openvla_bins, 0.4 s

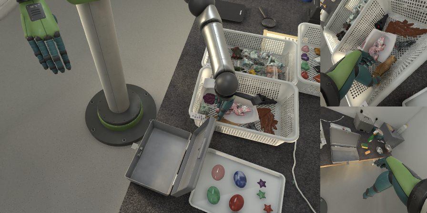R -269 -148 660, 0 55 84, 43 75 -50, 96, tips 15 -12 123, 21 106 124, 4 106 125, -13 107 122, -28 104 102. L 245 26 960, -14 74 65, -49 52 -70, 47, tips 15 -16 124, 21 -78 125, 4 -78 125, -12 -79 122, -27 -81 109. Camera 896, 0 -55 -84

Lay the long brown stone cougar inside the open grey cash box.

128 128 128 128 128 128 255 128 128 128 128 128 128 128 128 128 128 128 128 128 128 128 126 144 147 128 128 128 127 128 128 128 128 128 128 128 128 128 128 128 128 128 128 128
